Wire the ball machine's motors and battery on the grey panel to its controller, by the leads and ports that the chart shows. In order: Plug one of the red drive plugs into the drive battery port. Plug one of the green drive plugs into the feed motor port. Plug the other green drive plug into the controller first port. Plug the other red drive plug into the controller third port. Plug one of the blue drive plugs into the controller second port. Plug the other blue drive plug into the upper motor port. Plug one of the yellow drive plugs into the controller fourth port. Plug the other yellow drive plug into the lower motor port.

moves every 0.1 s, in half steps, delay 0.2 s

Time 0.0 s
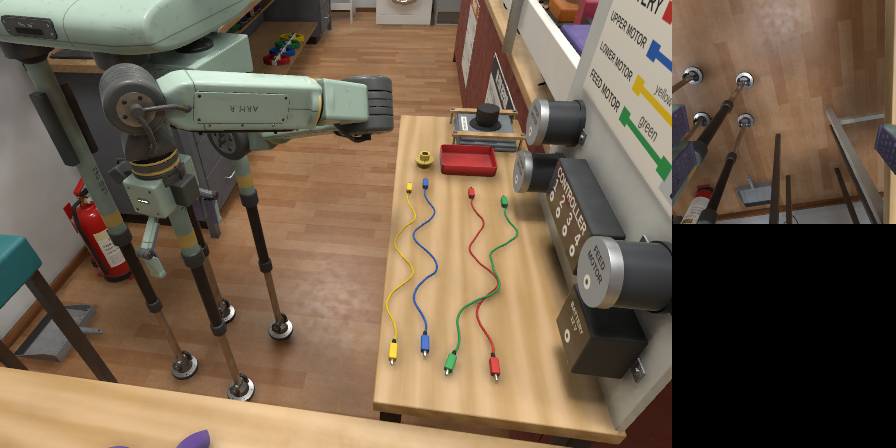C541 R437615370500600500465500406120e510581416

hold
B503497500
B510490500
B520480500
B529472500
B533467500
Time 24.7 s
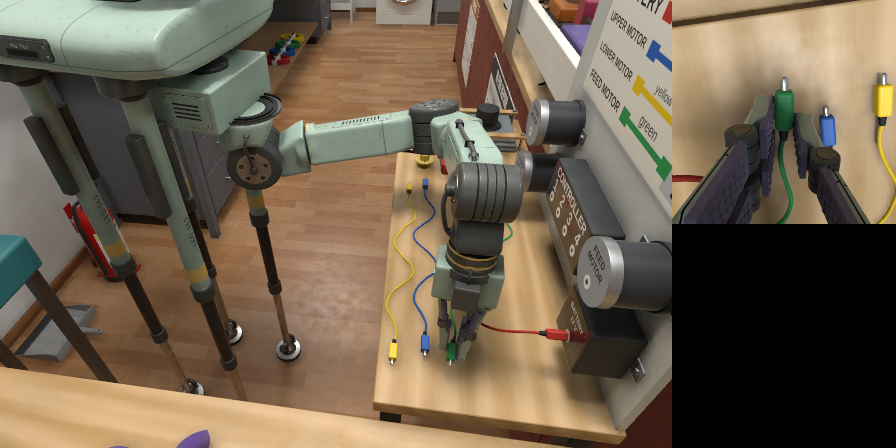C541 R538633337498599486402501520013e544599433

R486460492500462500500
R487458490499464502500e490462490
R489456492499464502500
R492456491500462500500
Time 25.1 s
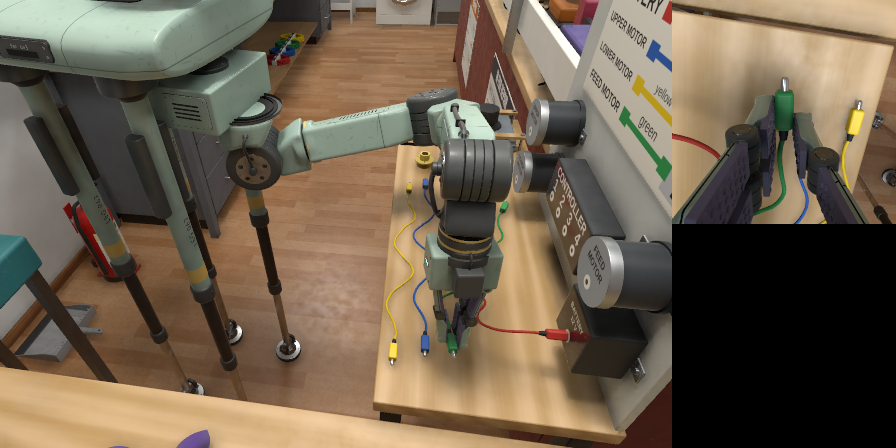C541 R535626336501599486400500495012e543592431

R492458491500462500500
R496458492500464500500
R502456494500462500500
R510458497500464500500
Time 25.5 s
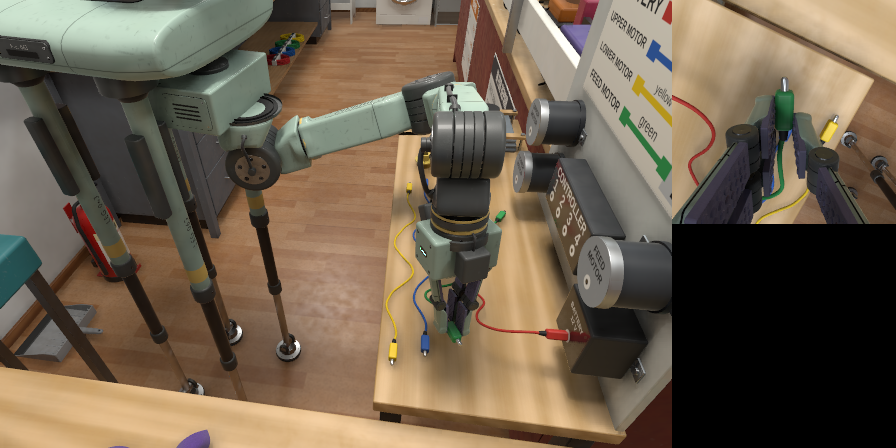C541 R534615334505599487407500464012e540585428

R517462500500464500500e485464496
R528466503500462500500
R534468505500462500500
R535474506500464500500
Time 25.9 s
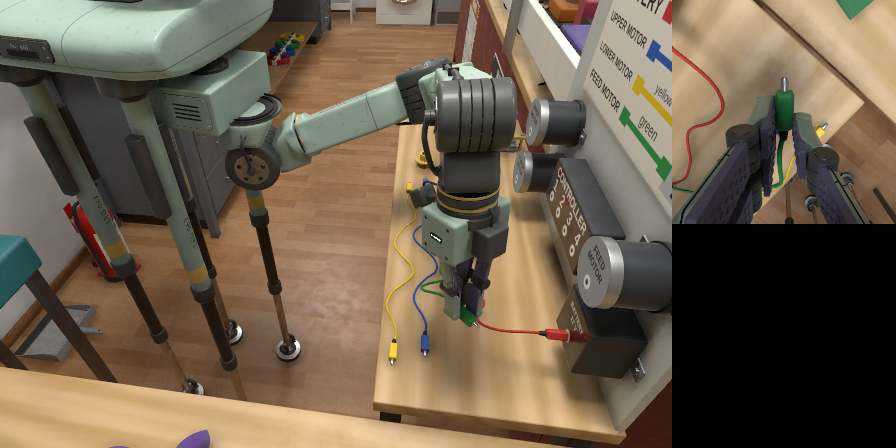C541 R537608334508599488418500443012e537577426

R537478508501462498500
R540478507500462497500
R541480506498464499500e490480497
R541482506500464500500
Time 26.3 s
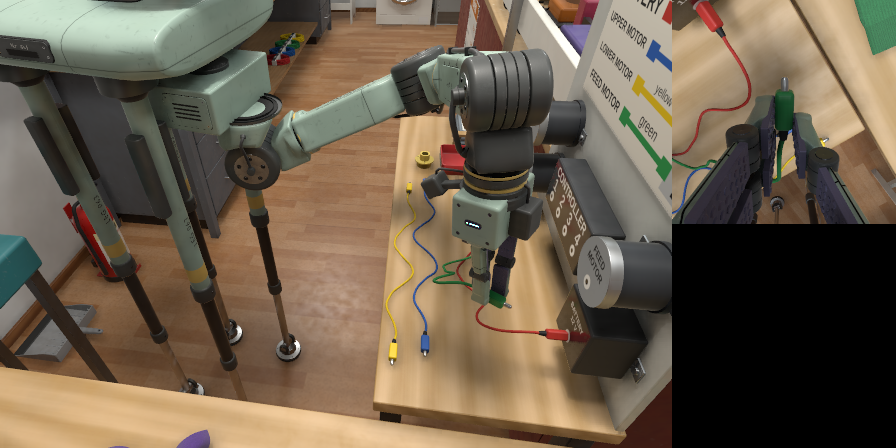C541 R546602336512599491439500421012e535574425

R542484504500462500500
R542488501501462498500
R542490501500464497500
R536494499498466499500
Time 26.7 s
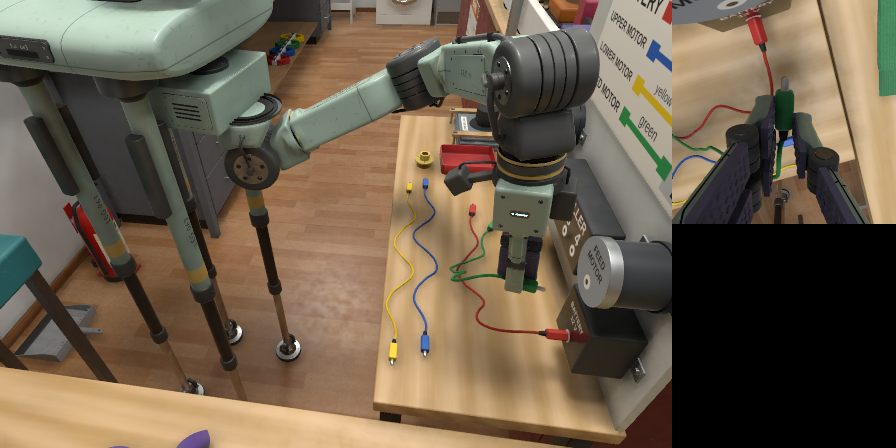C541 R554599336513599495461500408012e533571423

R527498498500468500500
R520500497501478498500e492492487
R511500498501490498500
hold
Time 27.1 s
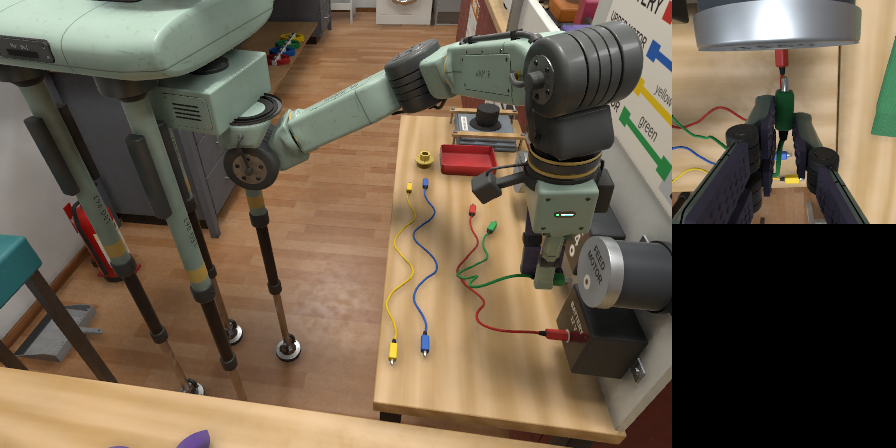C541 R560598336514599498482501402012e532570419

hold
hold
hold
R508500499500498507500
R517500498500498513500
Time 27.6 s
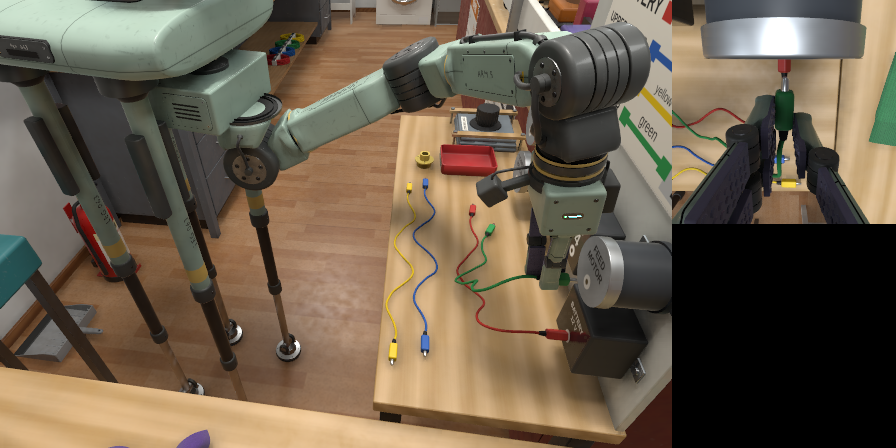C541 R561598336515599498483501401012e532570419

R520502497
R515502496
R515498496
R518500496
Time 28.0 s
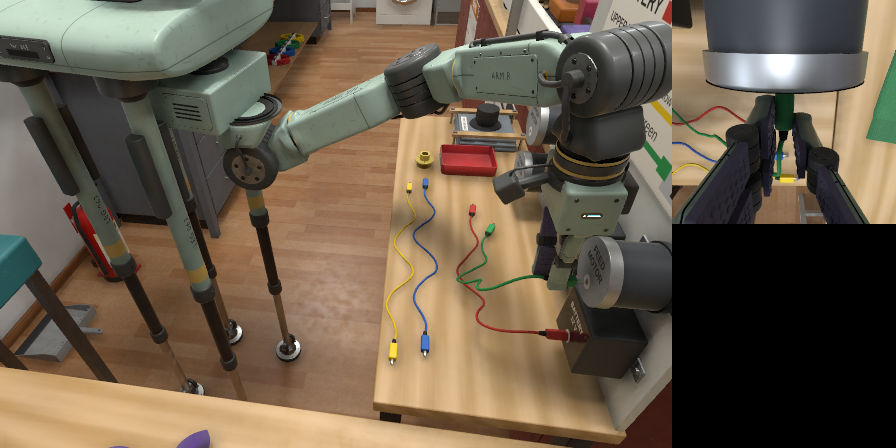C541 R564599335508600499484500401012e532571416

R521500496
R521500496
hold
hold
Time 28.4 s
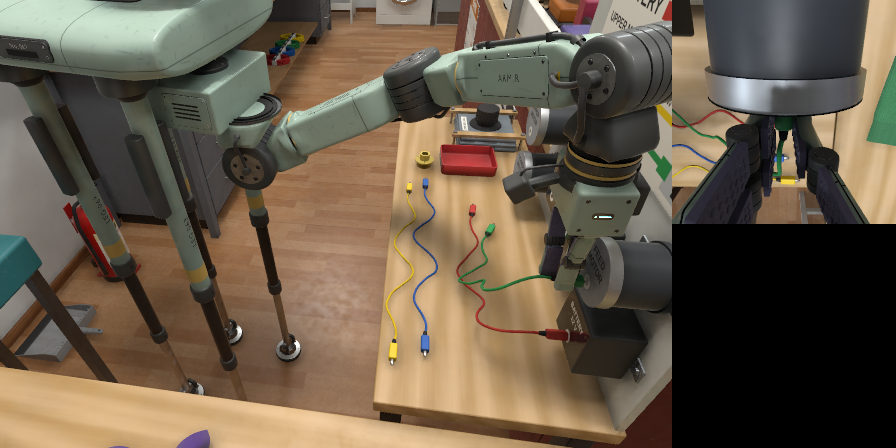C541 R566598335507600499484500401012e532572413

R504500498
R498500499
R497500500500502497500
hold
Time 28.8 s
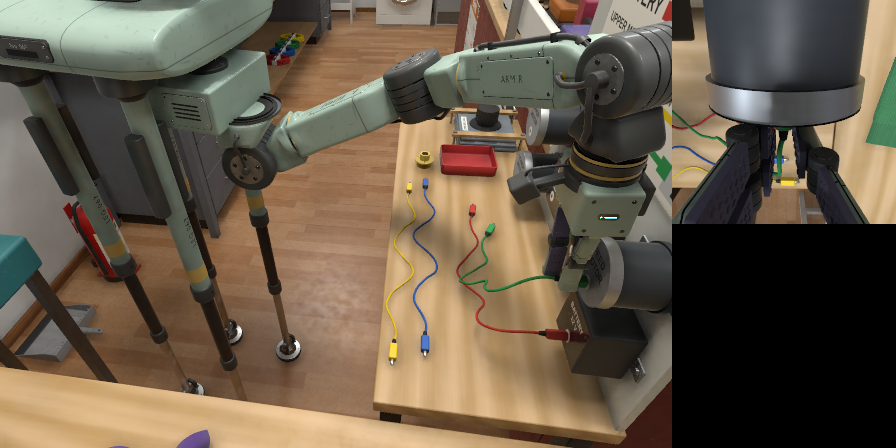C541 R566598335508600499484500401012e532572414

hold
R498500499500500500518
hold
hold
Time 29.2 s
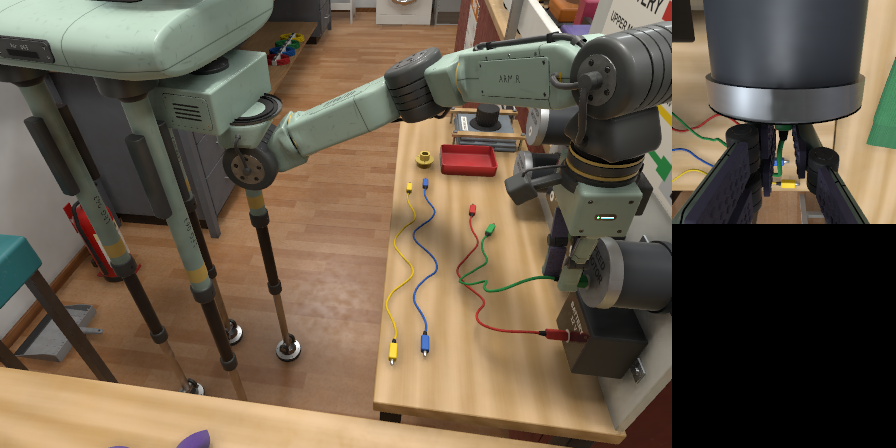C541 R566598335509600499484500401012e532572414

hold
hold
hold
R499494502
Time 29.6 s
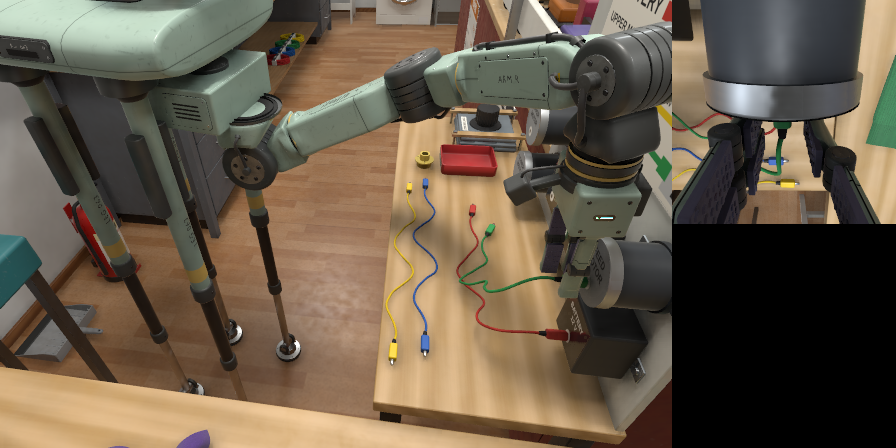C541 R566598335509600499483500401030e532572414

R494484505
R492472521500492500500
R491462546498480499500e494472541
R496466572498472499500e497470568
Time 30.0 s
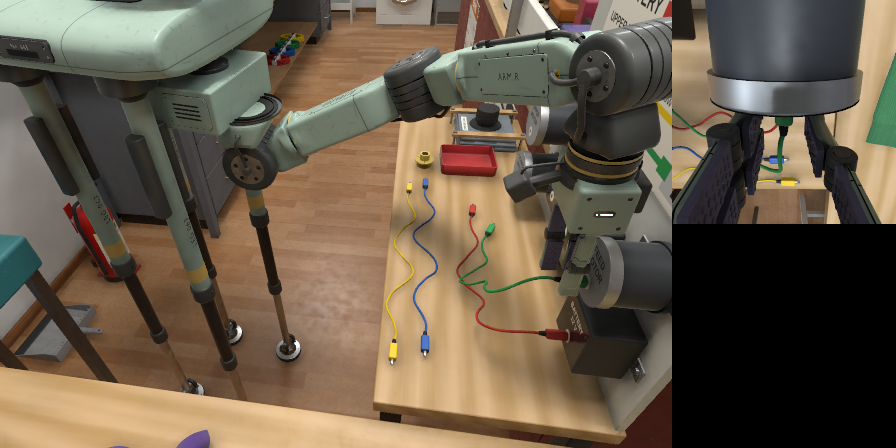C541 R565596336509600499484500401030e531570415

R502480597501466498500e500478590
R507502610501464498500e504490605
R510518613500462500500e500498610
R513532612500462500500e498506606
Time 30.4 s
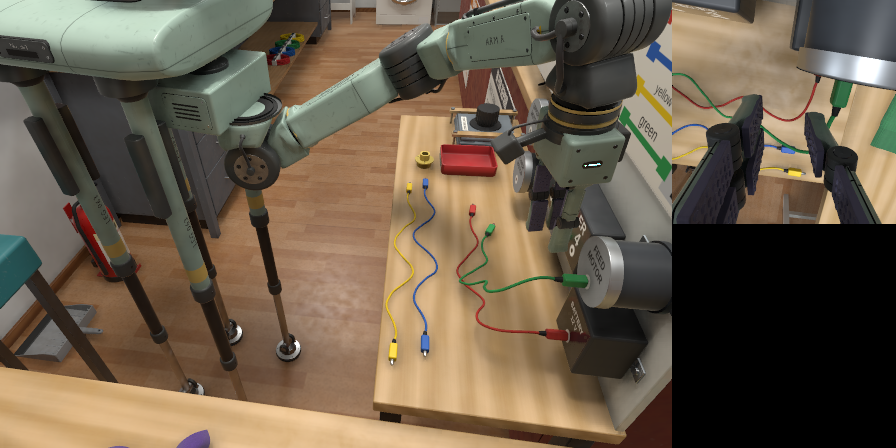C541 R565591355511599501509500400030e531566434

R514542608502462501500e493510600
R515550604502460501500e490514593
R514556598502462501500e488516586
R515562594503462500500e484520581
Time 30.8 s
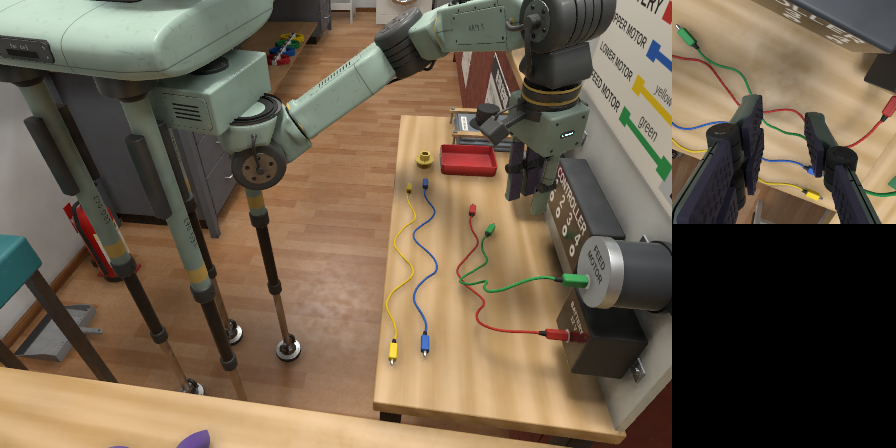C541 R568598376511599503533499406030e530568456

R514568591503462500500e484522575
R513576582501462498500e483526570
R512582574501462498500e483526562
R508578559502464501500e489524544
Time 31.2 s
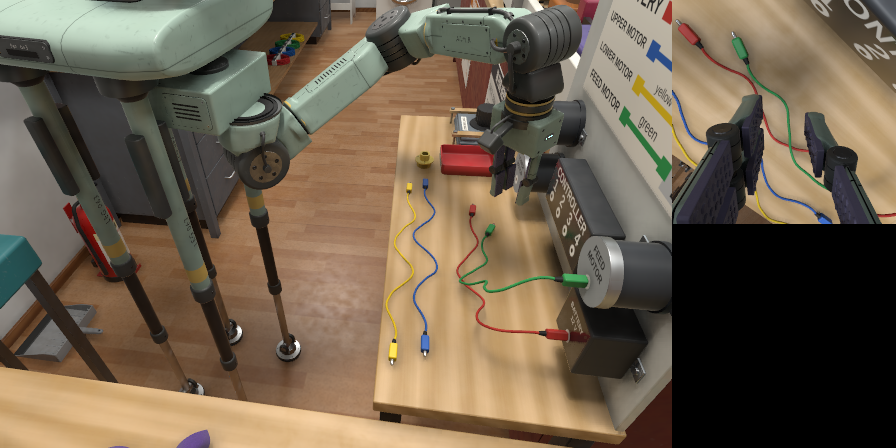C541 R571612396510599507559500419030e527572473

R508570543502464501500
R505554526501470498500
R502534511501482498500
R499518504500490500500
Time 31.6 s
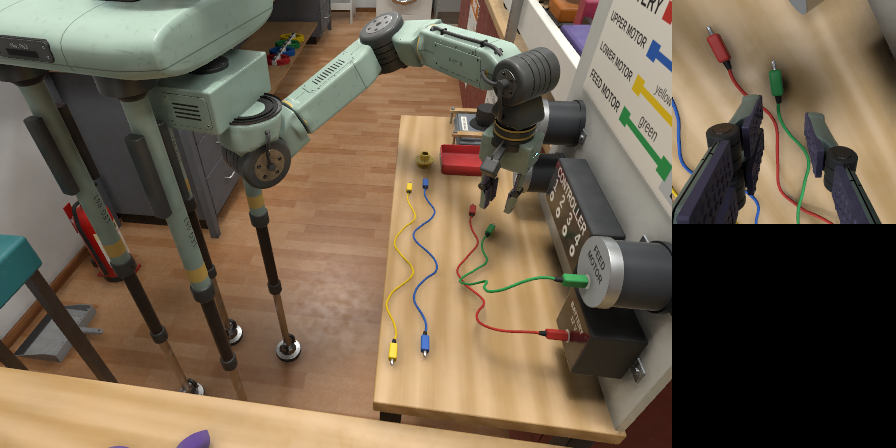C541 R573628407508599511578500438030e525577480

hold
R500502500
hold
hold
